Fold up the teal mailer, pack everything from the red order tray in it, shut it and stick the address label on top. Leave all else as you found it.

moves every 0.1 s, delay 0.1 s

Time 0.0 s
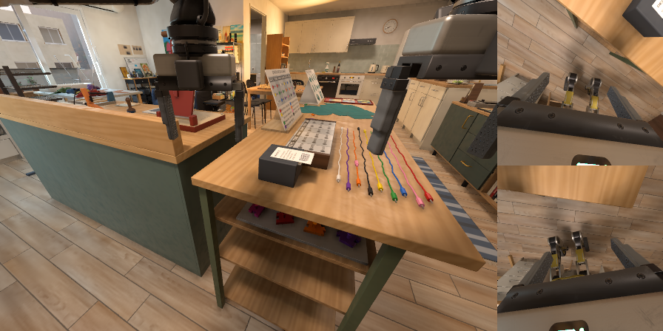C529 R559527302500600500600500492110e607487250 L485532330500600500600500492110e428489287 E505529

hold
R500498500 L500498500
R500492500e500492500 L500492500e500492500
R500485500e500484500 L500485500e500484500
R500479500e500479500 L500478500e500479500
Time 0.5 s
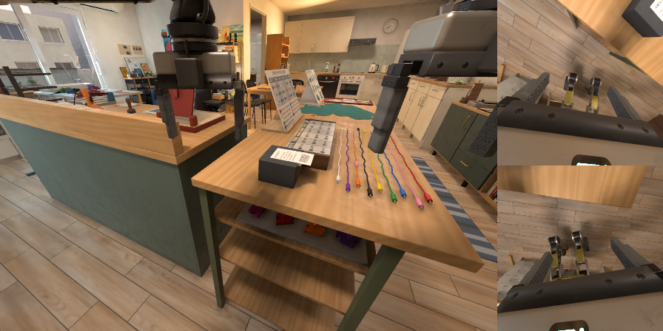C529 R559526302500600500600500492110e607487250 L485532330500600500600500492110e428489286 E505529

R500474500e499478500 L500474500e501478500
R500474500e499478500 L500474500e501478499
R500478500e500479500 L500478500e500479500
R500479500e500479500 L500480500e500479500
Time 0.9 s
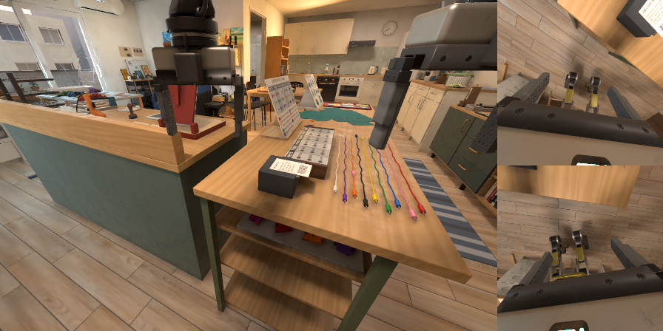C529 R559525302500600500600500492110e606487250 L485530330500600500600500492110e429489286 E505529

R500480500e500479500 L500480500e500479500
R500480500e500479500 L500480500e500479500
R500480500e500479500 L500480500e500479500
R500480500e500479500 L500480500e500479500
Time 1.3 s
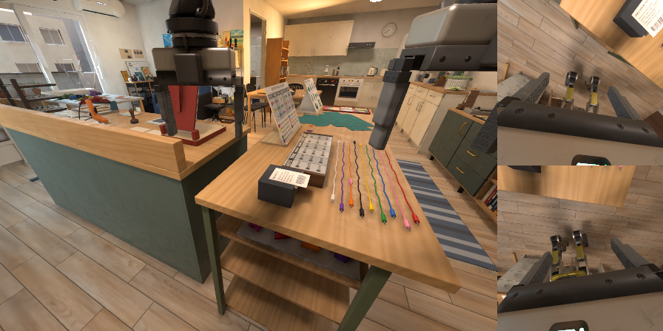C529 R559525302500600500600500492110e606487250 L485531330500600500600500492110e429489286 E505529

R500482500e501480500 L500482500e499480500
R500487500e502483500 L500487500e498483501
Re502491500 Le498491501
hold
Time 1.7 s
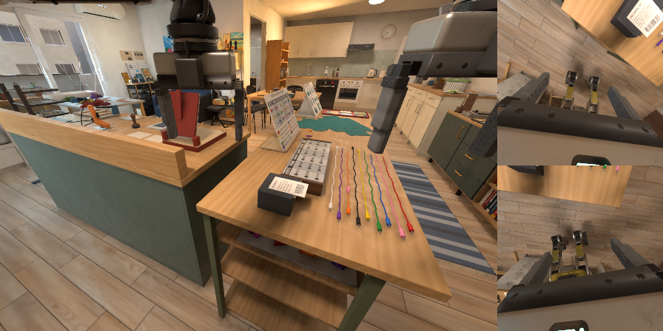C529 R559527302500600500600500492110e607487251 L485533330500600500600500492110e428489287 E505529

hold
hold
hold
E498500
E484501
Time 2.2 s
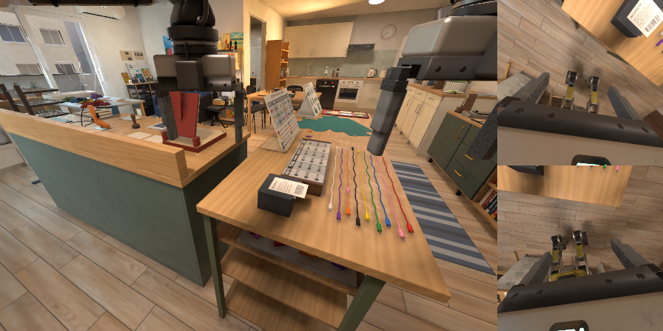C529 R559527302500600500600500492110e607487251 L485533330500600500600500492110e428489287 E505529

E457503
E423505
E392507
E369509
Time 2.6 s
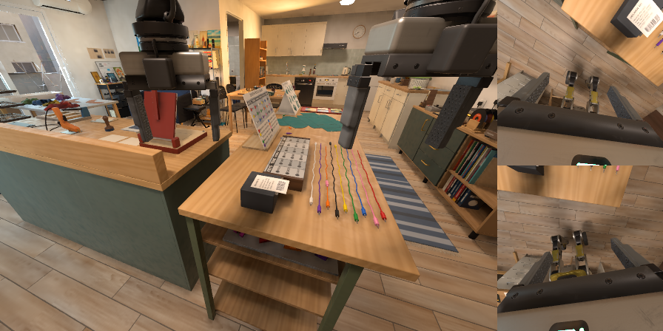C530 R543527312500600500599500512110e600487271 L464532324500600500599500512110e418489270 E493530

E357509
E359509
E373508
E400507
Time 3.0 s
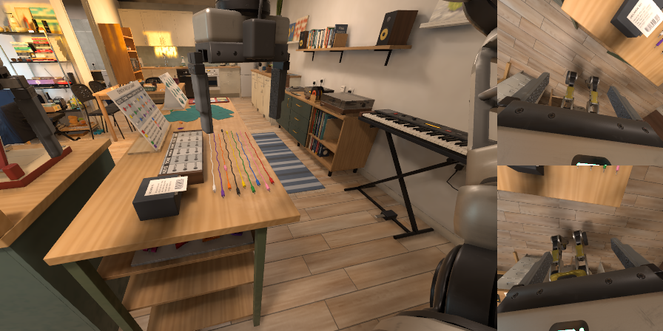C532 R489526319500600500575500566110e559486318 L417531285500600500575500566110e409488214 E459532

E435504
hold
hold
hold
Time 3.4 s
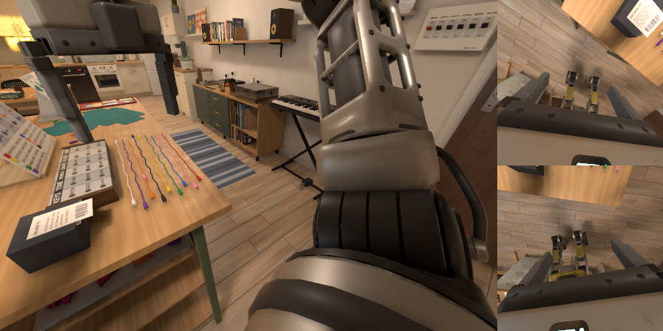C533 R464525311500600500554500584110e532486330 L405531259500600500554500584110e417488188 E442533

hold
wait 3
B500500498
B500500493
B500500487
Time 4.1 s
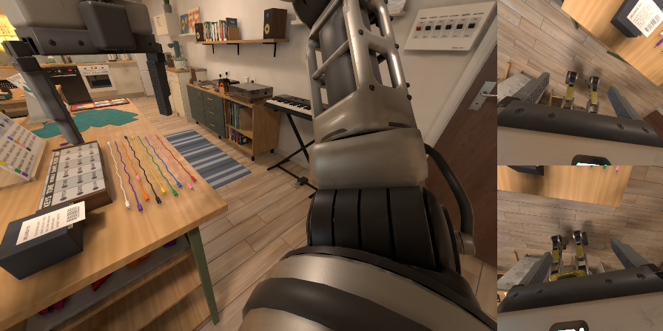C533 R463525311500600500553500585110e531486330 L404531258500600500553500585110e417488188 E442533

B500500480
B500500474
B500500468
R501500500 L500500501 B500500462
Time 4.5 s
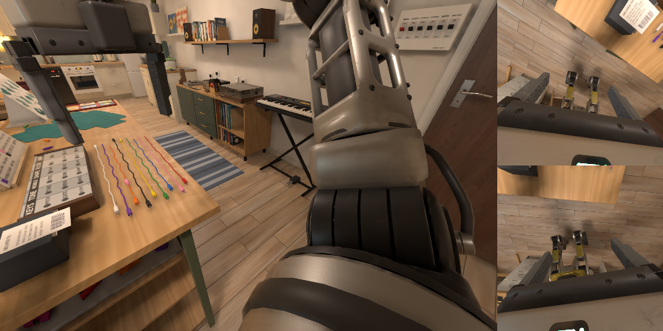C533 R463525311500600500553500585110e532486330 L404531258500600500553500585110e416488189 E442533

B500500456
L501500501 B500500451
B500500446
B500500441
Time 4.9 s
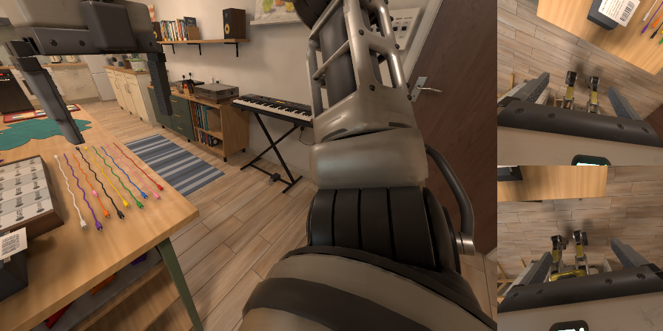C533 R463525311500600500553500585110e534486330 L405531258500600500553500585110e416488190 E442533

B500500436
B500500432
R501500501 B500500428
B500500425
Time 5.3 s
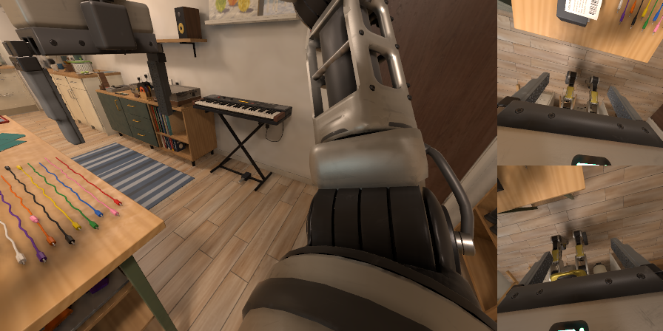C533 R463525311500600500553500585110e534486330 L405531258500600500553500585110e416488191 E442533

B500500422
B500500420
B500500418
B500500416
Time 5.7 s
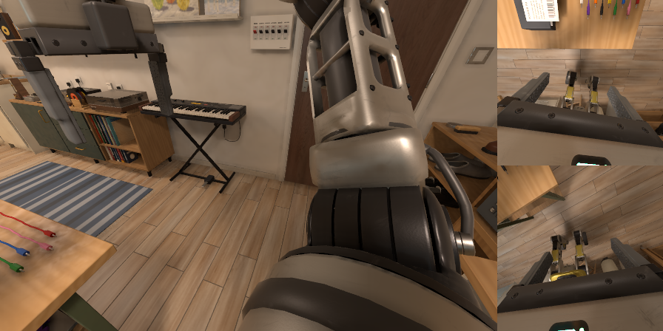C533 R463525311500600500553500585110e535486330 L405531258500600500553500585110e416488191 E442533

B500500415
B500500414
B500500414
B500500415
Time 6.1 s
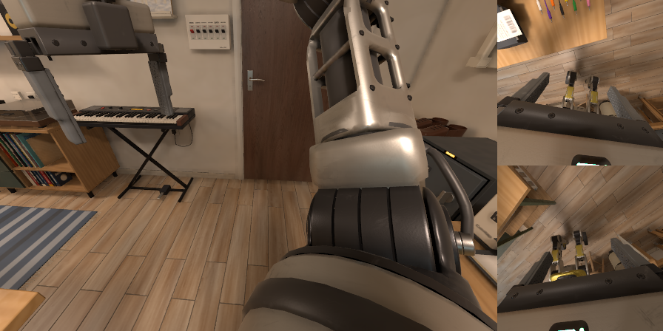C533 R463525311500600500553500585110e535486330 L405531258500600500553500585110e416488191 E442533

B500500416
B500500417
B500500418
B500500421
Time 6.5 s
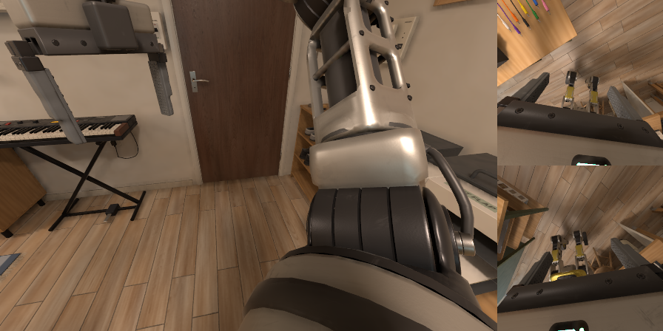C533 R463525311500600500553500585110e535486330 L405531258500600500553500585110e416488191 E442533

B500500424
B500500427
B500500430
B500500434
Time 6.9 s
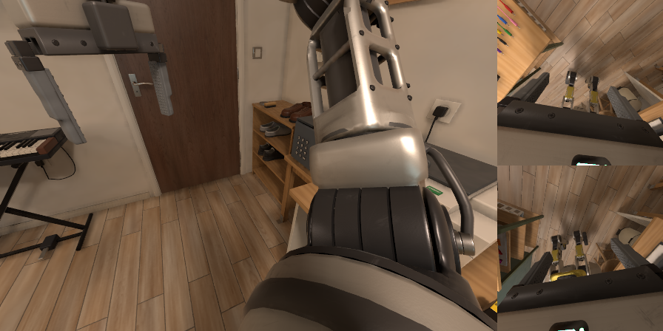C533 R463525311500600500553500585110e534486330 L405531258500600500553500585110e416488190 E442533

B500500438
B500500443
B500500448
R499499499 B500500454
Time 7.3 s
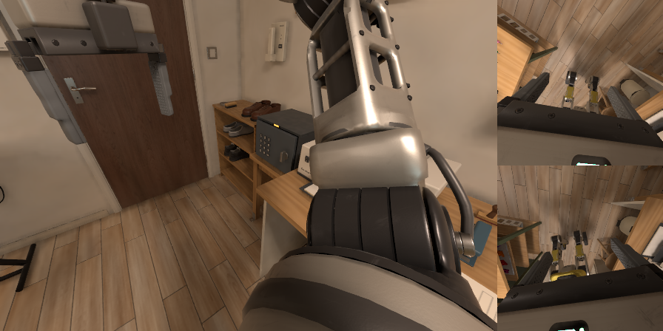C533 R463525311500600500553500585110e533486330 L405531258500600500553500585110e416488190 E442533

B500500459
B500500465
B500500471
B500500477
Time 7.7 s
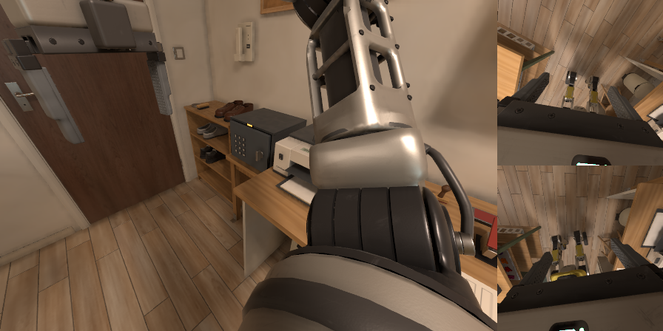C533 R463525311500600500553500585110e532486330 L405531258500600500553500585110e417488189 E442533

L499500499 B500500483
R499500500 B500500489
L500500499
hold
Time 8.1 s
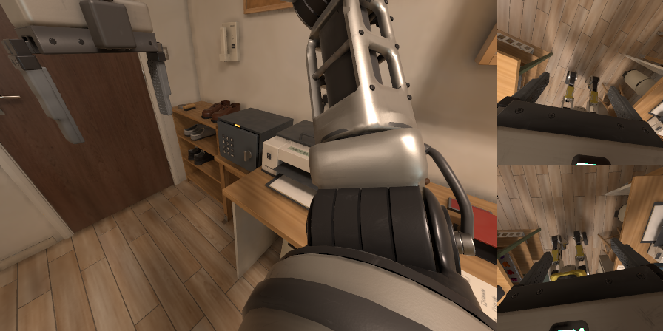C533 R463525311500600500553500585110e531486330 L404531258500600500553500585110e417488188 E442533

hold
hold
hold
E507501
E526502
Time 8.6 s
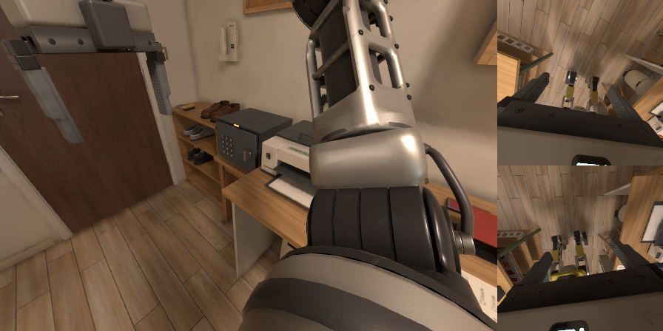C533 R463525311500600500554500584110e531486330 L405531258500600500554500584110e417488188 E442533

E555504
E587505
E616507
E639508
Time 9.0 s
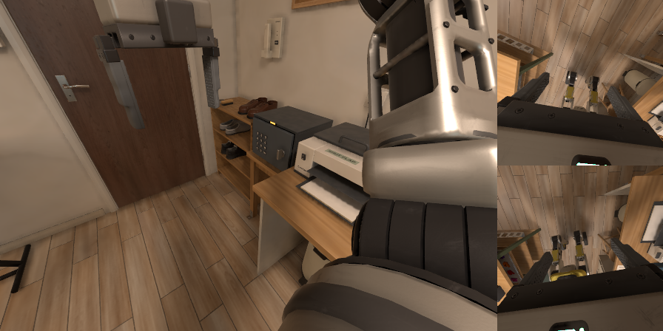C534 R491525320500600500577500564110e561485317 L419530287500600500577500564110e409487217 E460534

E652510
E656510
E650509
E634508
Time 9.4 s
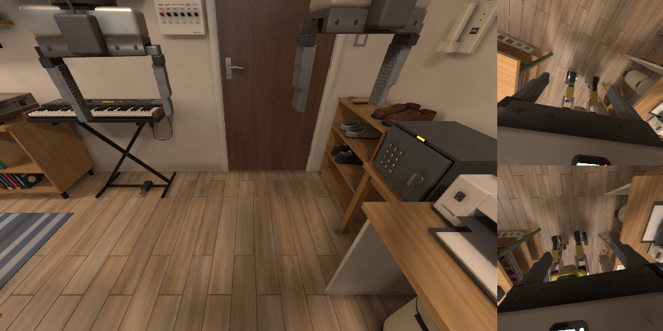C536 R550524309500600500600500504110e603484263 L473529327500600500600500503110e422486278 E498537

E610507
E578505
hold
hold
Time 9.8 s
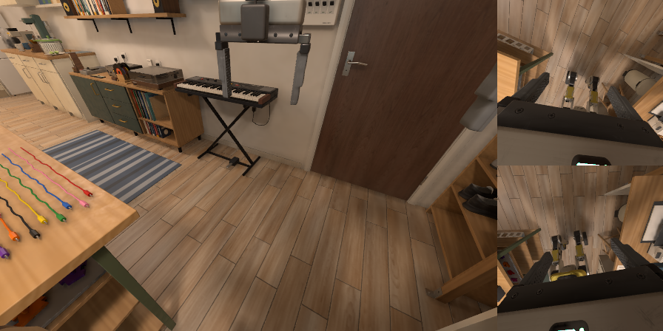C538 R577523285500600500594500465110e609484222 L514529332500600500593500464110e447486306 E521538

hold
hold
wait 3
B501500500
B508500498
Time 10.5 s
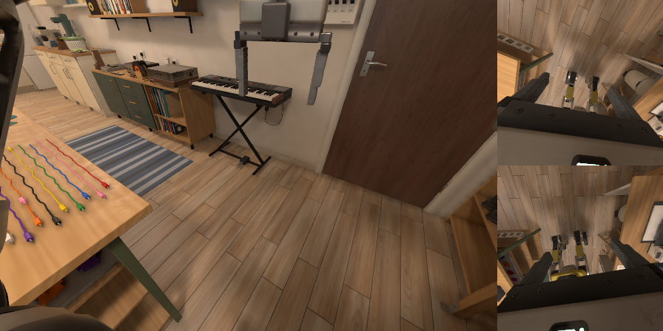C538 R578523283500600500593500462110e609484220 L516529332500600500593500462110e449486307 E522538

B520500494
B533500491
B544500488
B553499485
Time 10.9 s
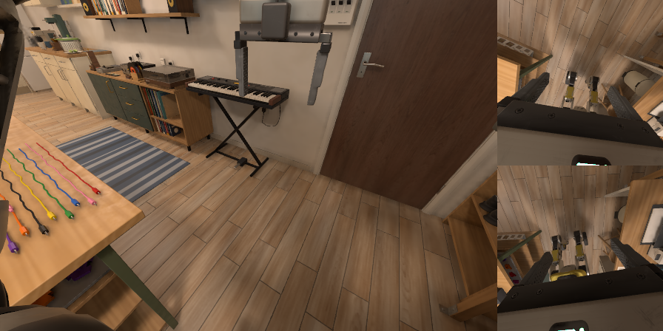C538 R578523283500600500593500462110e610484222 L516529332500600500593500462110e450486310 E522538

B559499483
B563499482
B565499482
B563499482
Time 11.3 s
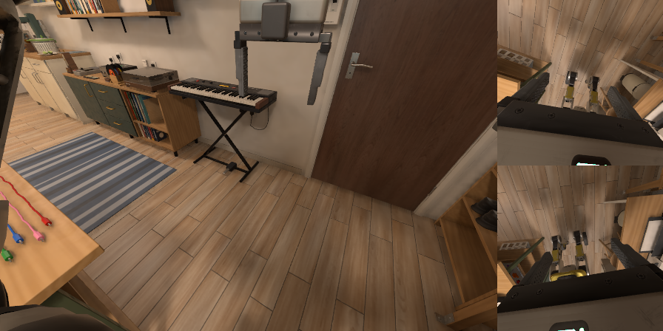C538 R578523283500600500593500462110e610484222 L516529332500600500593500462110e451486311 E522538

B559499483
B553499485
B545499488
B535500490
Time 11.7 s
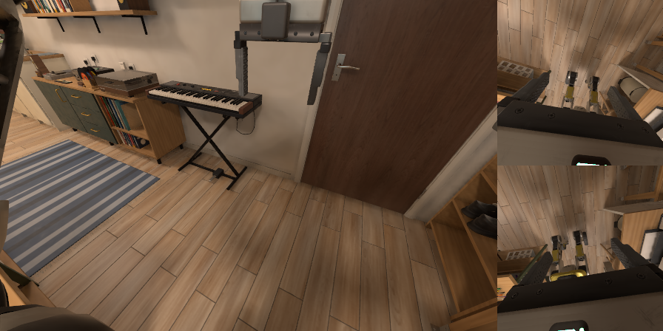C538 R578523283500600500593500462110e610484221 L516529332500600500593500462110e450486309 E522538

B523500493
B510500497
B505500504
B509500513
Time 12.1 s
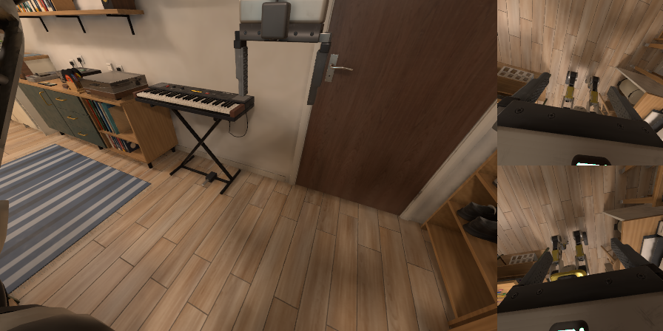C538 R578523283500600500593500463110e609484220 L516529332500600500593500462110e449486307 E522538

B518500523
B527501532
R500501502 B535501542
L499500501 B542502551
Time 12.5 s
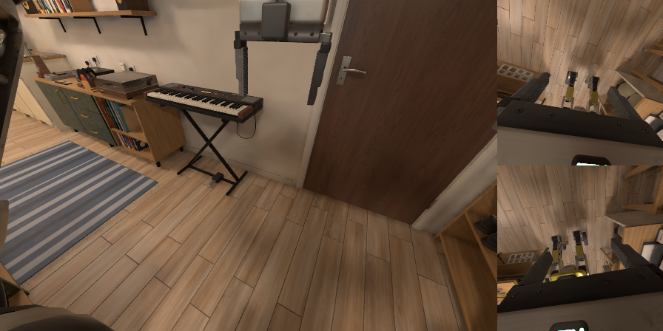C538 R578523283500600500593500463110e610484224 L516529332500600500593500462110e448486308 E522538

L499501501 B548503559
L499501501 B553503565
R499500501 B558503571
B561504576
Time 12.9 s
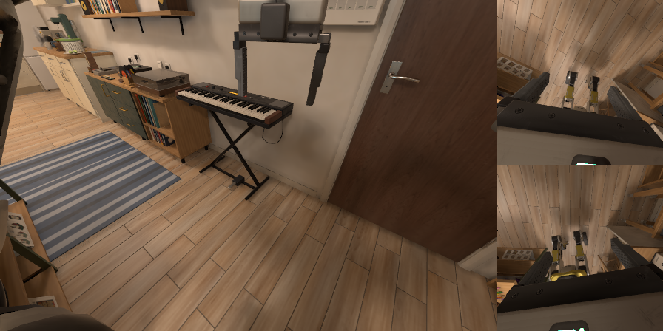C538 R578523283500600500593500462110e610484226 L515529332500600500593500462110e447486309 E522538

B563505579
B564505580
B565505580
L499500500 B564505579
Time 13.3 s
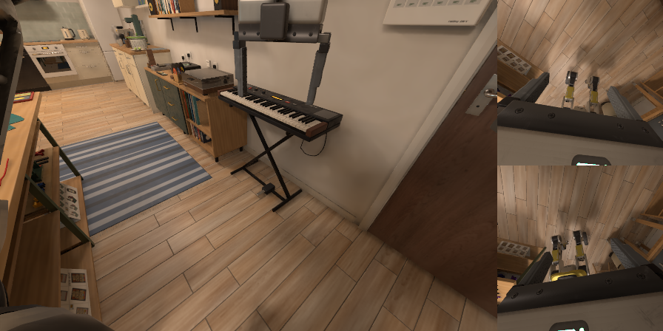C538 R578523284500600500593500463110e610484227 L515529332500600500593500462110e447486309 E522538

B562504577
B559504574
B555504569
B550503562
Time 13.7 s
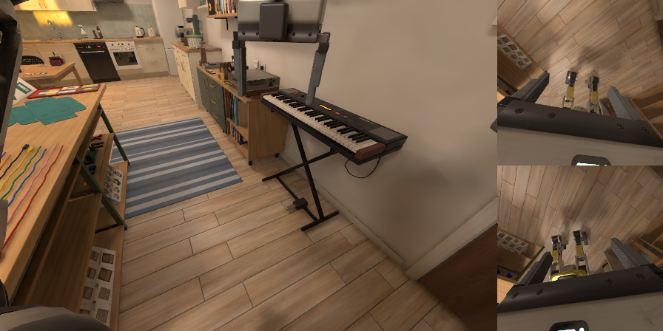C538 R578523284500600500593500463110e610484225 L515529332500600500593500462110e447486308 E522538

B544502555
L501499499 B538501547
B531501538
B523501528
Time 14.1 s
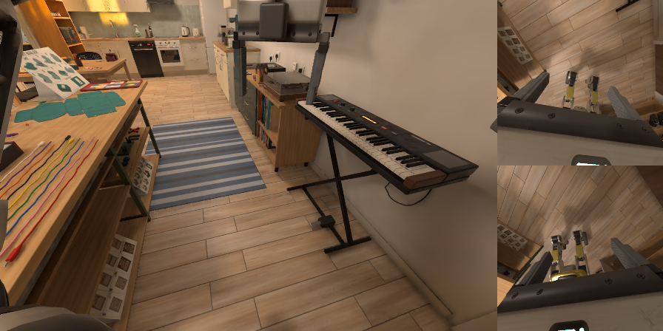C538 R578523283500600500593500463110e609484223 L515529332500600500593500462110e448486308 E522538

B514501517
R500499498 L501499498 B506500508
B503499502
B505499502
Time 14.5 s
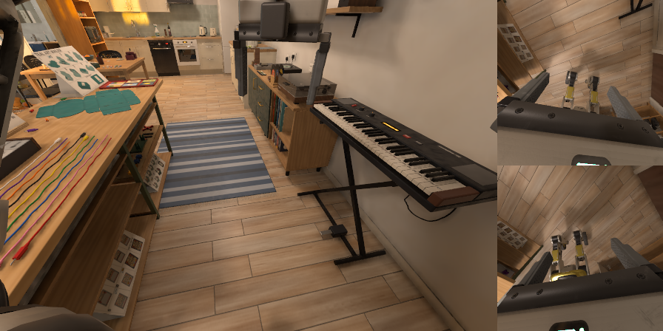C538 R578523283500600500593500462110e609484220 L516529332500600500593500462110e449486307 E522538

L500501501 B511500504
B517501507
B522501509
B526500511
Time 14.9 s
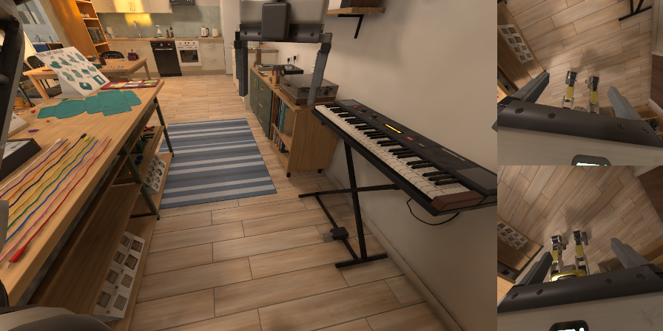C538 R578523283500600500593500463110e609484222 L516529332500600500593500462110e449486308 E522538

B531500513
B535500515
B540501516
B544501518
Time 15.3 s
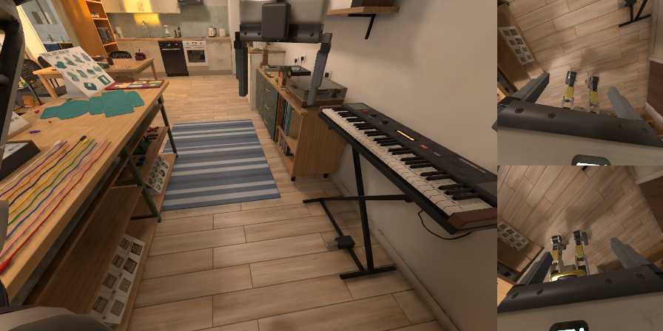C538 R578523283500600500593500462110e610484223 L516529332500600500593500462110e449486309 E522538

B547501520
B551501522
L499500500 B554501523
B558501524
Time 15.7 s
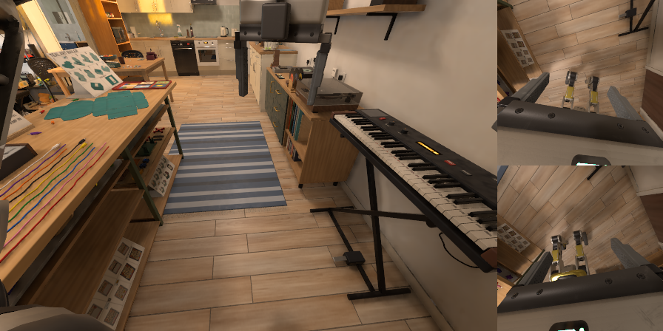C538 R578523283500600500593500462110e609484220 L516529332500600500593500462110e449486307 E522538

B561501525
B564501526
B566502528
B568502529
